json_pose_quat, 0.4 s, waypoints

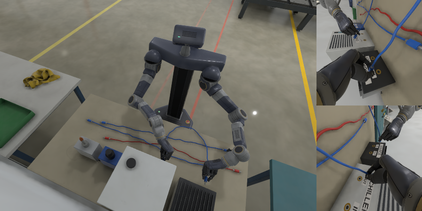R 657 104 104, 74 -1 -67, 1 100 0, 0, tips 14 42 125, 17 51 125, 6 45 62, -10 43 56, -22 42 51. L 657 364 104, 74 0 -67, -1 100 0, 4, tips 15 -34 124, 16 -60 126, 6 -45 62, -10 -43 56, -22 -42 51. Base. Camera 945 148 1058, -55 -19 -81, -37 93 4
{"right": {"position": [0.657, 0.104, 0.104], "rotation": [0.405, 0.002, 0.914, -0.002], "gripper": 0.000, "thumb": [0.014, 0.042, 0.125], "index": [0.017, 0.051, 0.125], "middle": [0.006, 0.045, 0.062], "ring": [-0.010, 0.043, 0.056], "little": [-0.022, 0.042, 0.051]}, "left": {"position": [0.657, 0.364, 0.104], "rotation": [0.408, -0.003, 0.913, 0.001], "gripper": 0.004, "thumb": [0.015, -0.034, 0.124], "index": [0.016, -0.060, 0.126], "middle": [0.006, -0.045, 0.062], "ring": [-0.010, -0.043, 0.056], "little": [-0.022, -0.042, 0.051]}, "base": [0.000, 0.000, 0.000]}

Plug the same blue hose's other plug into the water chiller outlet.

{"right": {"position": [0.657, 0.103, 0.104], "thumb": [0.017, 0.064, 0.116], "index": [0.021, 0.029, 0.115], "middle": [0.006, 0.045, 0.063]}, "left": {"gripper": 0.000, "thumb": [0.016, -0.049, 0.119], "index": [0.019, -0.044, 0.121], "little": [-0.021, -0.041, 0.051]}}
